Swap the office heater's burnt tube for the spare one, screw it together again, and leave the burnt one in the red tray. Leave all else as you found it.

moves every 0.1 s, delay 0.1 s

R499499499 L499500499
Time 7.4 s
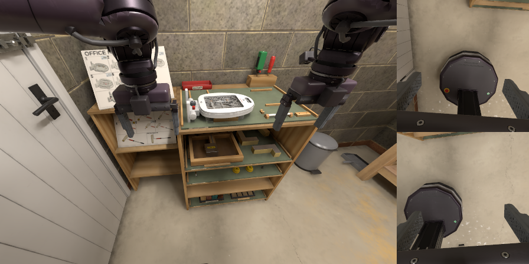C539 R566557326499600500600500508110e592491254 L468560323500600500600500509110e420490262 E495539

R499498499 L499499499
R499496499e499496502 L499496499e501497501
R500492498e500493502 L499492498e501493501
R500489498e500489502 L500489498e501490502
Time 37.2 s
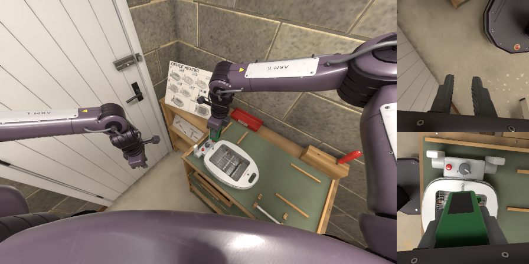C554 R519629344501600500551499586042e574530302 L439647314500600500526500404024e381544284 E505554

hold
hold
hold
hold
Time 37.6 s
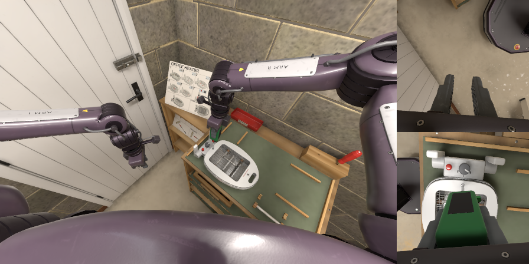C554 R519629343501600500551500586042e573530302 L439647314500600500526500403024e381544283 E505554

hold
hold
R501504498
hold
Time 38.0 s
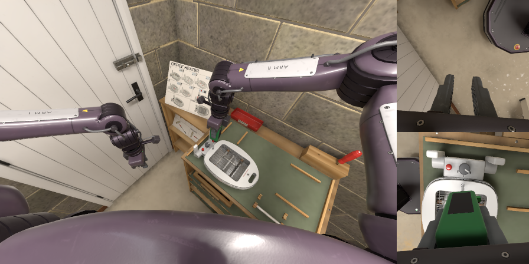C554 R519629343501600500551500586042e573530302 L439647314500600500526500403024e381544283 E505554

hold
hold
hold
R500504498
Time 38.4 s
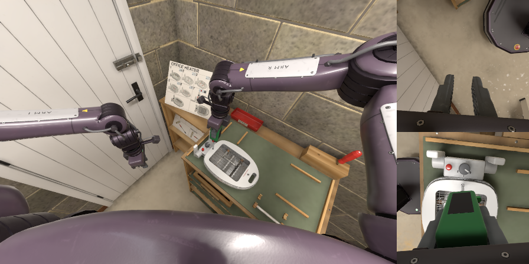C554 R519629343501600500551500586042e574530302 L439647314500600500526500404024e381544283 E505554

hold
hold
R501504498
hold
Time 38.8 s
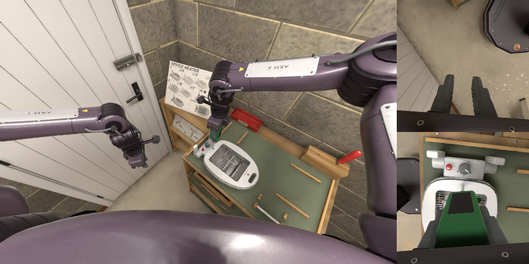C554 R519629343501600500551500586042e573530302 L439647314500600500526500404024e381544283 E505554

hold
hold
hold
hold
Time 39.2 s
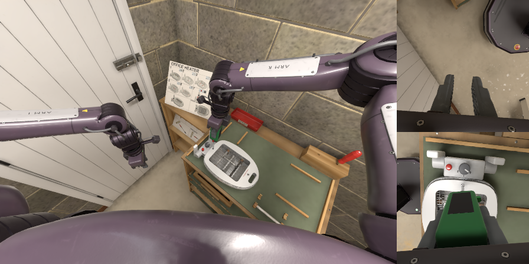C554 R519628343500600500551500586042e574530302 L439647314500600500526500404024e381544283 E505554

hold
hold
hold
hold
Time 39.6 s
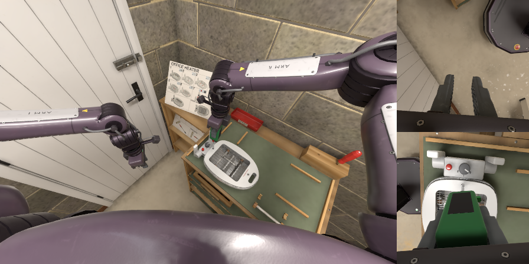C554 R519628343501600500551500586042e574530302 L439647314500600500526500404024e381544284 E505554

hold
hold
hold
hold
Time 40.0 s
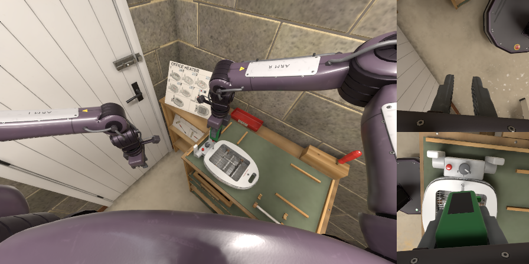C554 R519628344500600500551500586042e574530302 L439647314500600500526500404024e381544284 E505554

hold
R501506498
hold
hold
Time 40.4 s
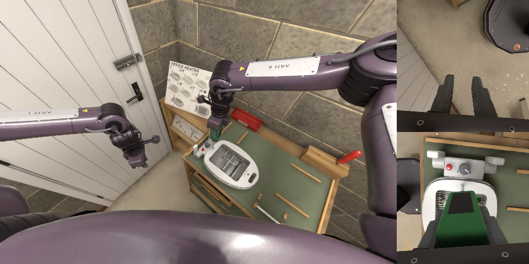C554 R519628344500600500551500586042e574529302 L439647314500600500526500404024e381544284 E505554

hold
hold
hold
hold
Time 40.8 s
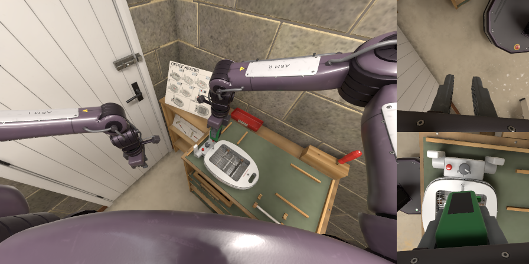C554 R519628344500600500551500586042e574529302 L439647314500600500526500403024e381544284 E505554

hold
hold
hold
hold
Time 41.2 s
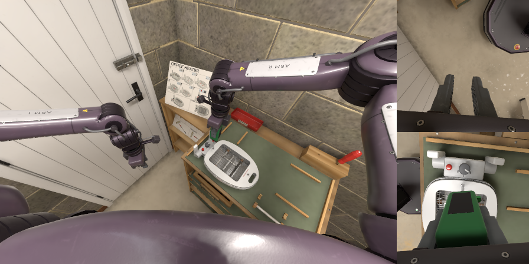C554 R519628344500600500551500586042e574530302 L439647314500600500526500404024e381544284 E505554

hold
R501501498
R501496498
R501488498
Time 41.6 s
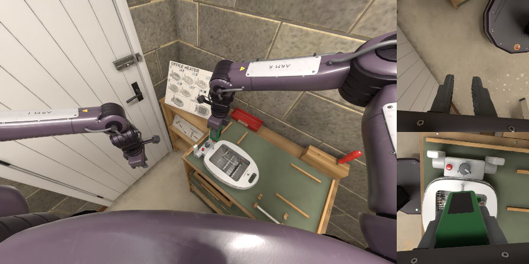C554 R519628343500600500551500586042e574529301 L439647314500600500526499404024e381544283 E505554

R502480497
R509478490e507487494
R518481483e517486490
R529489474
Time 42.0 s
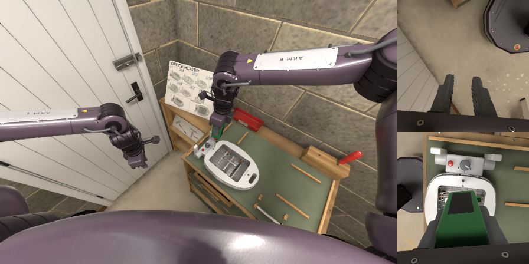C554 R522621340500600500551500586042e577526299 L439647313500600500526500404024e381544282 E505554

R537496468500500500500
R541499465
R541499464
R541499464e537499471
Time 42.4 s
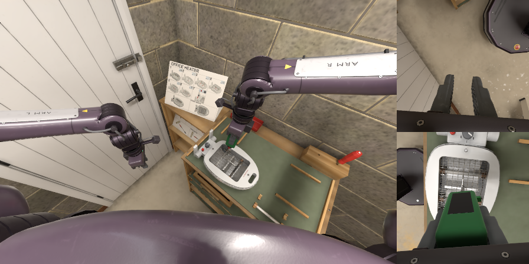C554 R537619327500600500551500586042e593523290 L439647314500600500526500403024e381544283 E505554

R540499464e534500468
R537498467
R533498470
R525499477
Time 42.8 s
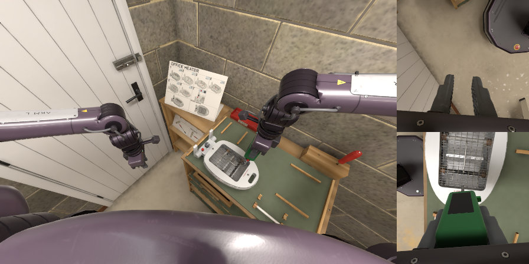C554 R554619312500600500551500586042e610524276 L439647314500600500526499404024e380544283 E505554

R516499486
R507499493
hold
hold
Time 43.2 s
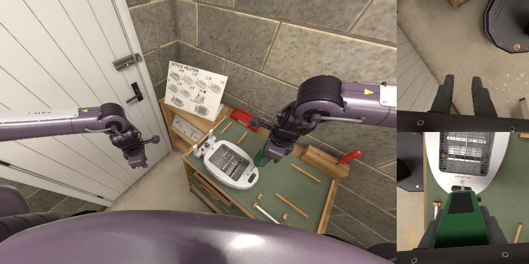C554 R560619307500600500551500586042e617527267 L439647314500600500526500403024e380544283 E505554

hold
hold
hold
R501506498
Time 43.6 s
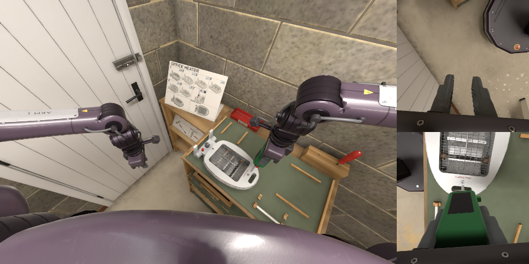C554 R560619307500600500551500586042e617527267 L439647314500600500526499403024e380544283 E505554

R500514499501500500500
R500517499
R500515498
R499511498e497502506
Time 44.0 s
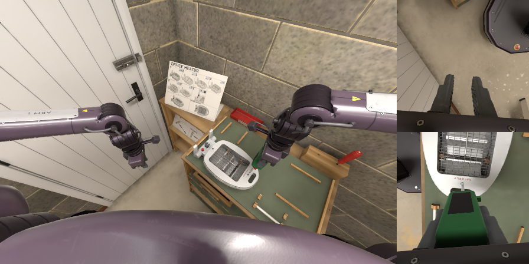C554 R560626307500600500551500586042e617529269 L439647314500600500526500404024e380544283 E505554

R499508498e497500505
R500506499
R501506498
R500505499
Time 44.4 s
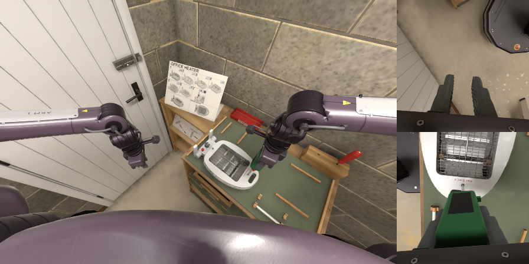C554 R560629307500600500551500586042e616530271 L439647314500600500526500403024e381544283 E505554

hold
hold
hold
hold
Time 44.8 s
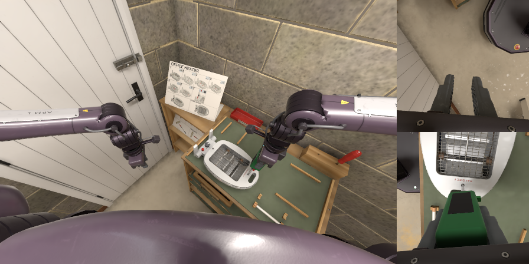C554 R560629308501600500551500586042e616530272 L439647314500600500526500404024e381544284 E505554

hold
hold
hold
hold
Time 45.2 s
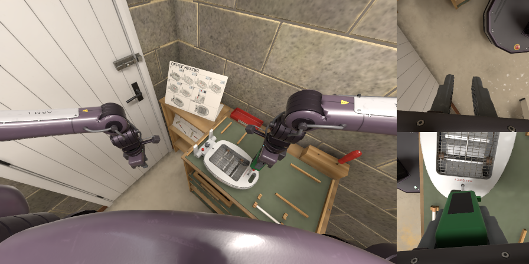C554 R560629308501600500551500586042e616530271 L439647314500600500526500403024e381544284 E505554

hold
hold
R501504499
hold
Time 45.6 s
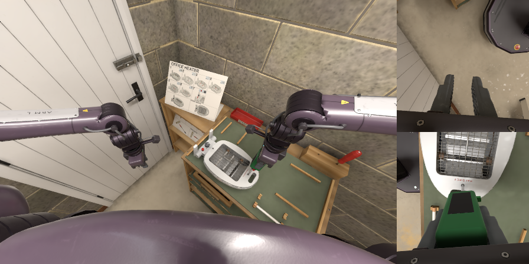C554 R560629308501600500551500586042e616530271 L439647314500600500526500404024e381544284 E505554

hold
hold
hold
hold
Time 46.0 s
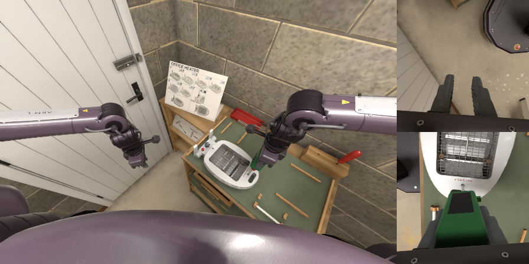C554 R560629308501600500551500586042e616530271 L439647314500600500526500403024e381544284 E505554

hold
R501505499
hold
R501505499
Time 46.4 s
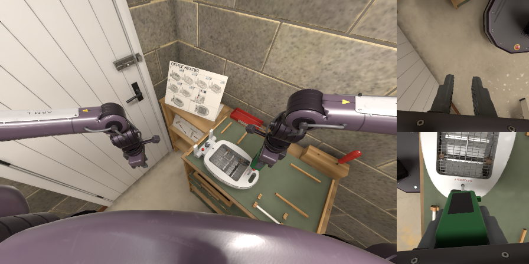C554 R560628308501600500551500586042e616530271 L439647314500600500526500404024e381544284 E505554

hold
hold
hold
hold
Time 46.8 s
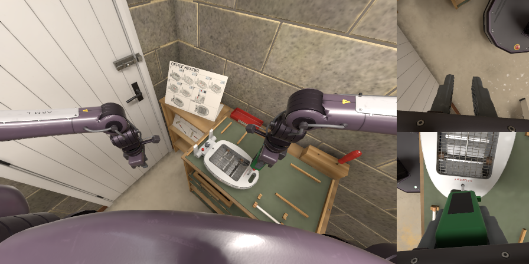C554 R560628308501600500551500586042e616530271 L439647314500600500526500404024e381544284 E505554

hold
hold
hold
R501506498
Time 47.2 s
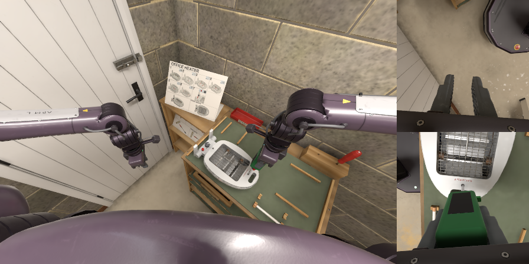C554 R560628308501600500551500586042e616530271 L439647314500600500526500404024e381544284 E505554

hold
hold
hold
hold
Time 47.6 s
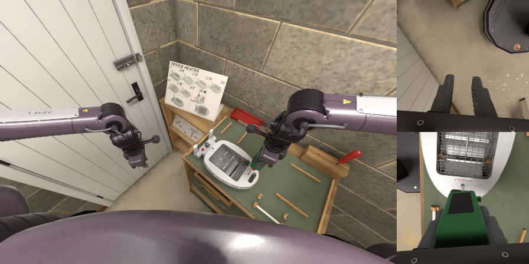C554 R560628308501600500551500586042e616530271 L439647314500600500526500403024e381544284 E505554

hold
hold
hold
hold
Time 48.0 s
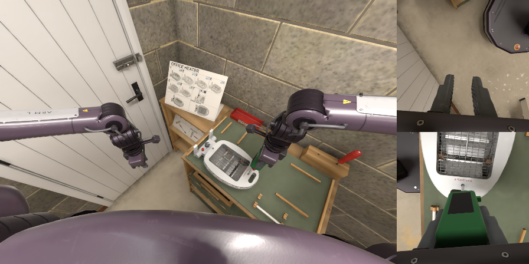C554 R560628308501600500551500586042e616530271 L439647314500600500526500403024e381544284 E505554

hold
hold
hold
hold
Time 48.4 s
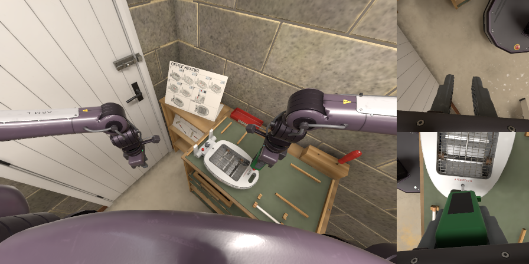C554 R560628308501600500551500586042e616530271 L439647314500600500526500404024e381544284 E505554

hold
hold
hold
hold
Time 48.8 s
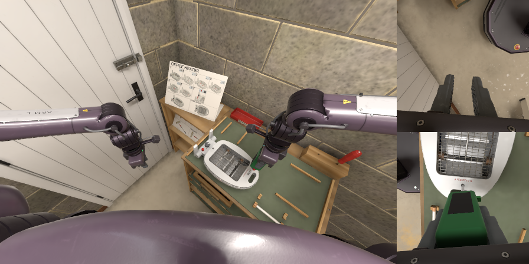C554 R560628308501600500551500586042e616530271 L439647314500600500526500404024e381544284 E505554

hold
R501501499
R501496499
R501489498
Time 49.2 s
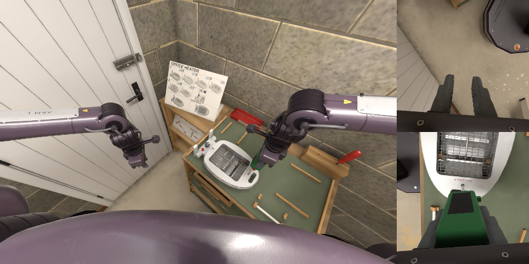C554 R560628307500600500551500586042e616529271 L439647314500600499526499403024e381544283 E505554

R500482498
R499476497
R499473498
R500477498
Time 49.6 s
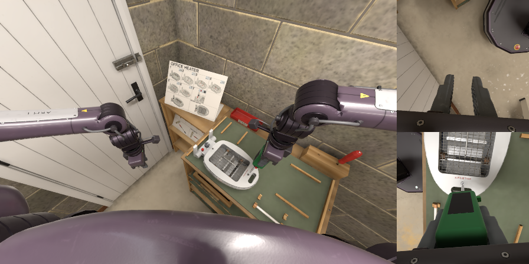C554 R559620307500600501551500586042e617528267 L439647314500600500526500404024e380544283 E505554

R500483499e498491497
R500491500
hold
hold
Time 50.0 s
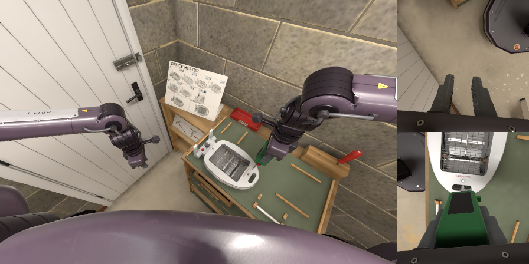C554 R559614307500600500551500586042e617524265 L439647314500600499526499404024e380544283 E505554

hold
hold
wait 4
B500500498
R499499498 B500500491
